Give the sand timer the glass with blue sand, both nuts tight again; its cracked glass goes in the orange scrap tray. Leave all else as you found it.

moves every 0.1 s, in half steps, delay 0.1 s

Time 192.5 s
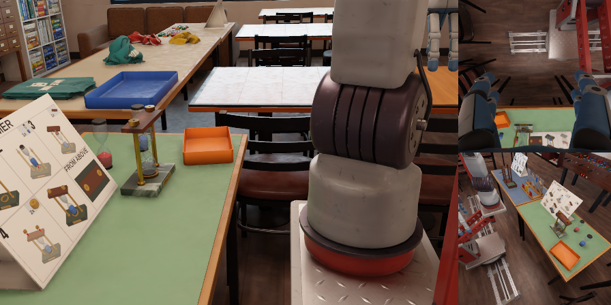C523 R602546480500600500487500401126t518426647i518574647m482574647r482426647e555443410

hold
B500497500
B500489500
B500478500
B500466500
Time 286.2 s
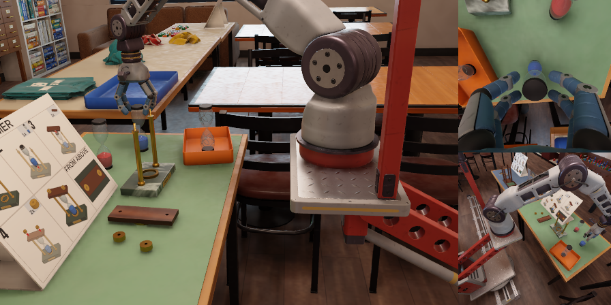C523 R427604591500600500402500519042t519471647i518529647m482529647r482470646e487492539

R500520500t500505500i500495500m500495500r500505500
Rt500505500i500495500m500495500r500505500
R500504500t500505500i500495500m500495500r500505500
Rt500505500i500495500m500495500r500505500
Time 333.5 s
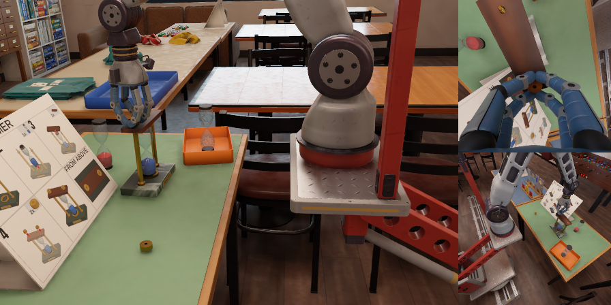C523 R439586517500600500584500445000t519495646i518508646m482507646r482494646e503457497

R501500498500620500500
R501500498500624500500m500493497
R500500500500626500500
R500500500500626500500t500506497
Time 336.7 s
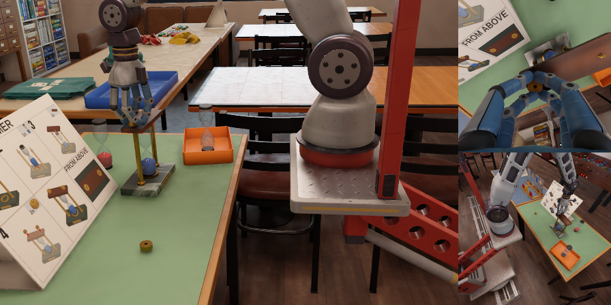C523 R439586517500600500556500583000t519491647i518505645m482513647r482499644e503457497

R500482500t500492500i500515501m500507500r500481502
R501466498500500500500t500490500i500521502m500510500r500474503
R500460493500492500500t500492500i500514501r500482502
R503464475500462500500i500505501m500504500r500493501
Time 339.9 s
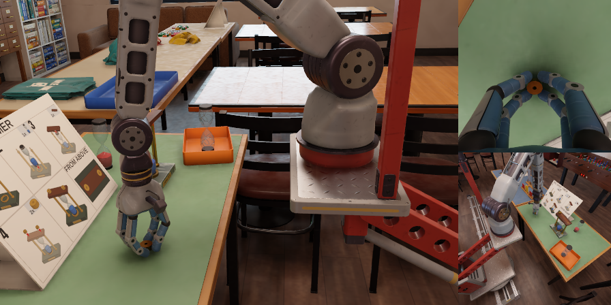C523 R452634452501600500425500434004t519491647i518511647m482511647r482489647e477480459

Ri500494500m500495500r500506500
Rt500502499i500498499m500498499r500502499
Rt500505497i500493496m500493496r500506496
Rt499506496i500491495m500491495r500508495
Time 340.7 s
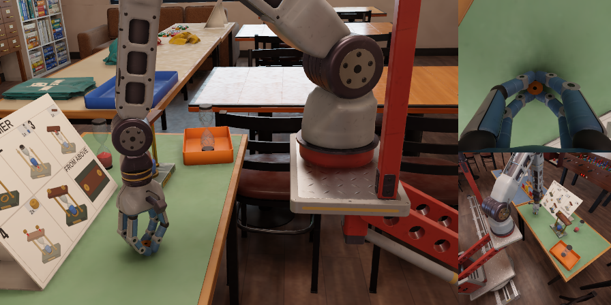C523 R452633452501600500425500434000t519495646i518508646m482507645r482494645e478479459

R500474500
R500482500
hold
hold
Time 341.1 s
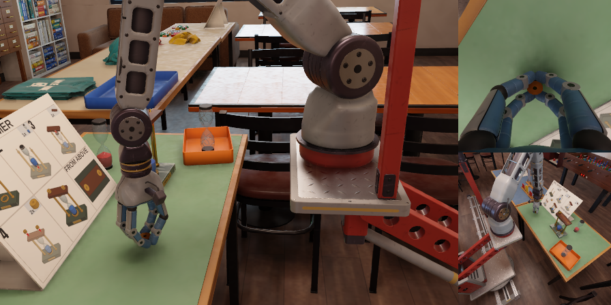C523 R452629452500600500425500434000t519495646i518507646m482507645r482494645e481476459

R501476516500482500500
R501450534500464500500
R500426560499446502500
R500418578500438500500
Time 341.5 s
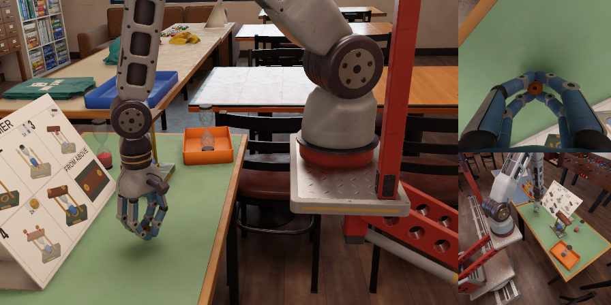C523 R453622457500600500437500422000t519495646i518507646m482507646r482494645e486470466

R501410590500440500500
R499410594500446500500
R495412599502454501500
R494418600503460499500
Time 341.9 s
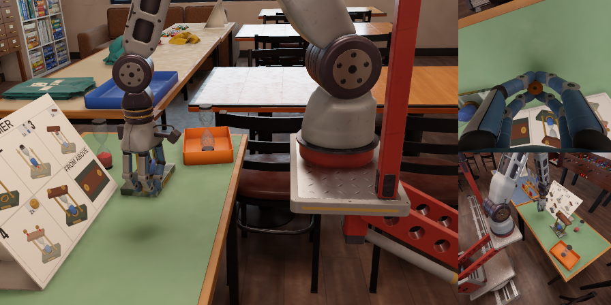C523 R452604475500600499473499404000t519495646i518507646m482507645r482494645e500458479

R492420604501462498500
R491422605501464498500
R491426608503464499500
R489430609502464501500
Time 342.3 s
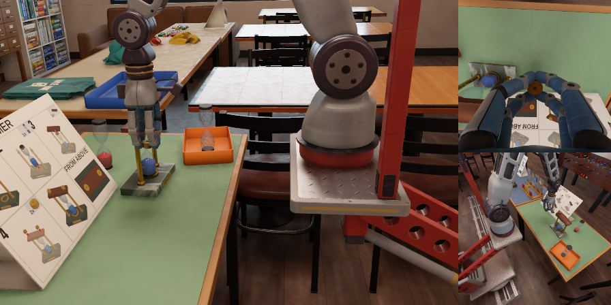C523 R451588497500600499500499400000t519495646i518507646m482507646r482494645e512452489

R486436612500460500500
R486440616501458498500
R483450620503452499500
R483460620502444501500
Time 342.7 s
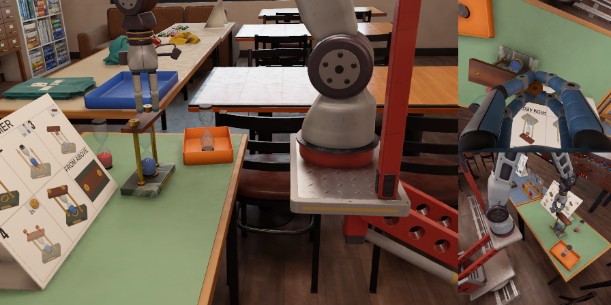C523 R448575520500600499528499404000t519495646i518507646m482507645r482494645e516451496

R482484614500436500500
R484506601501434498500
R487532571503450499500
R493548542502470501500
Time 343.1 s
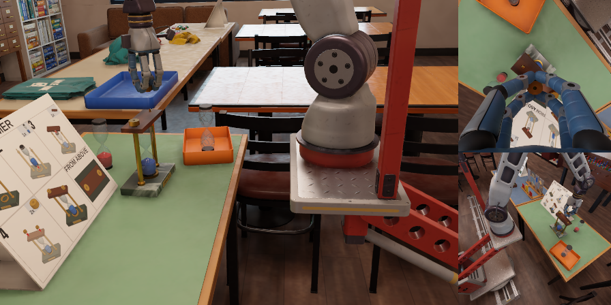C523 R445572542501600499566499425000t519495646i518507646m482507645r482494645e511455506

R496550517502486501500
R499544504
R501534498
R501528498
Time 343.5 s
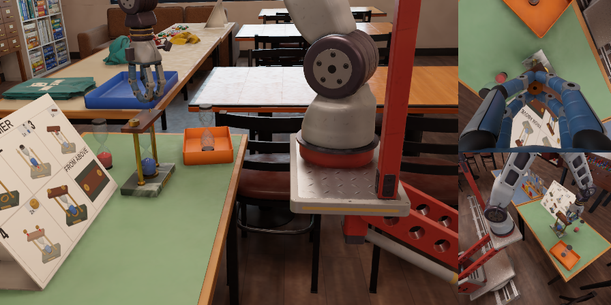C523 R445582546500600500573500432000t519495646i518507646m482507645r482494645e506459510

R500520500
R500516500
R500508500
hold
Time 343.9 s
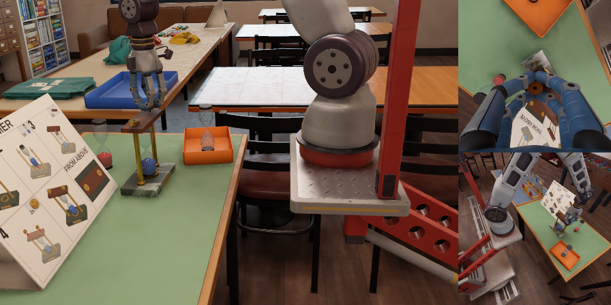C523 R445586546500600500573500431000t519495646i518507646m482507645r482494645e505460510

R500500500t500505498i500493497m500494498r500506498
Rt500504499i500494498m500495499r500504499
R500500500500508500500
R500500500500550500500m500495498
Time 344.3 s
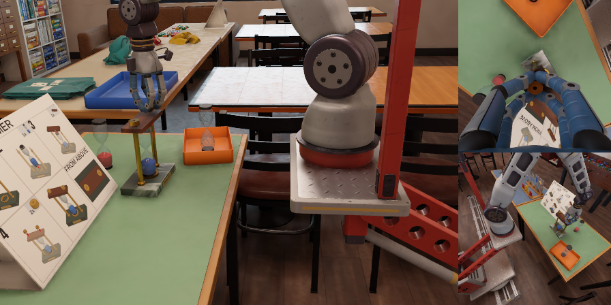C523 R444586546500600500572500430000t519495647i518508646m482508646r482494646e505460510

R500500500500596500500r500505498
R500500500500620500500
R500500500500626500500t499505497i500493497m500493497
R500500500500626500500t499506497i500492497r500506497
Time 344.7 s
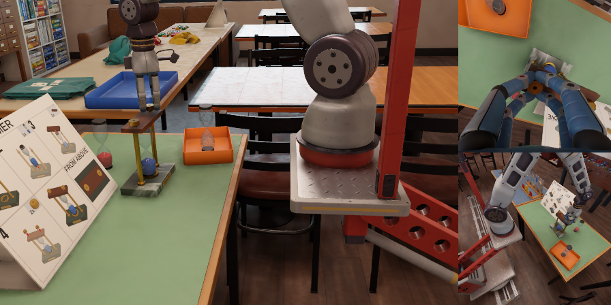C523 R445586546500600500503500400000t519495647i518507646m482508646r482494646e505460510

R500500500500626500500t500507497m500492497r500507497
R500500500500626500500i500492496
R500500500500626500500
R500500500500626500500
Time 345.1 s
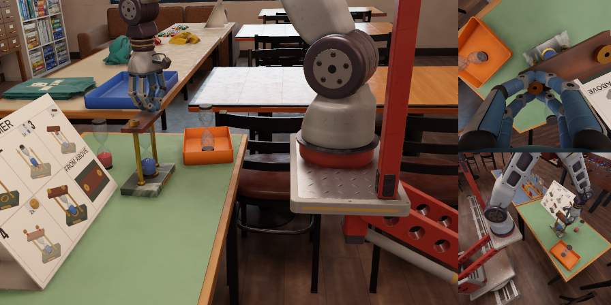C523 R445586546500600500424500435000t519495647i518507646m482507646r482495646e505460510

R500500500500626500500t499506497
R500500500500626500500
R500500500500626500500
R500500500500626500500i500492497
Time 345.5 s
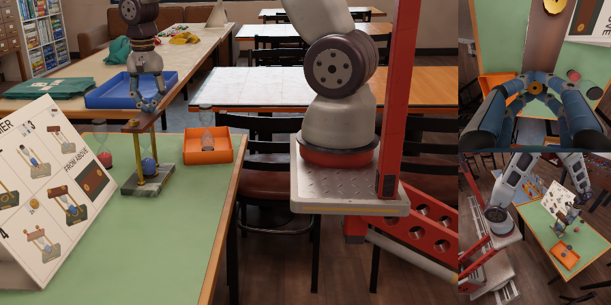C523 R445586546500600500402500518000t519495647i518507646m482507646r482495646e505460510

R500500500500626500500
R500498500502626501500
R500498500502626501500
R500500500500626500500
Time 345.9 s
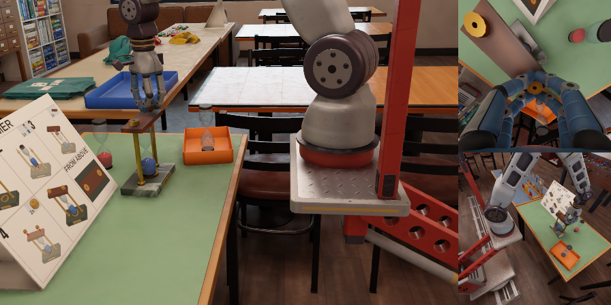C523 R445586546500600500453500588000t519495647i518507646m482507646r482495646e505460510

R500500500500626500500
R500498500500626500500
R500498500500626500500
R500500500500628500500
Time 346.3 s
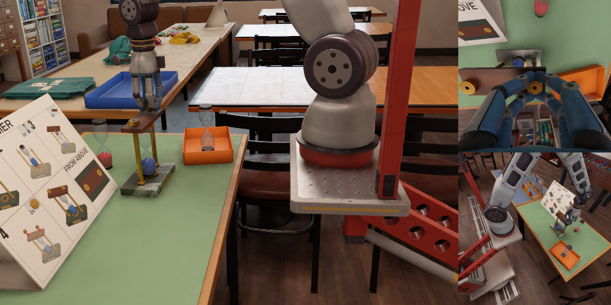C523 R445586546500600500540500592000t519495647i518507646m482507646r482495646e505460510

R500500500500626500500
R500498500500626500500
R500500500500626500500
R500500500500626500500t500502498i500497498m500496498r500502498
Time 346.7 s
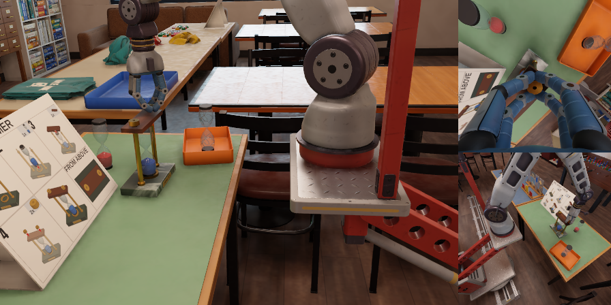C523 R445587546500600500597500526000t519495647i518507646m482507646r482495646e505460510

R500500500500618500500t500494499i500504499m500504499r500494500
R500498500500578500500t500489500i500510500m500509500r500489501
Rt500489501i500511501m500509501r500489502
Ri500510501m500508501r500490501
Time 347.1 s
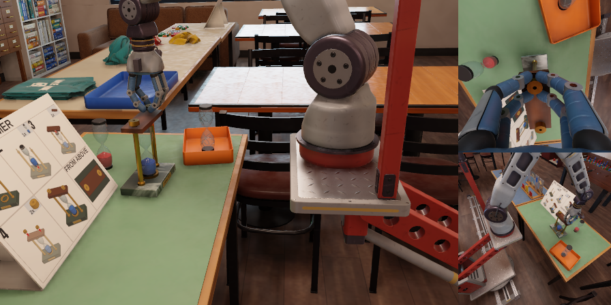C523 R445586546500600500595500470013t519485646i518514646m482514646r482486646e505460510

R500502500500500500500t500498500i500504500m500503500r500496500
R500502500500492500500i500501500m500501500r500499500
R500500500500450500500i500499500
R500500500500404500500
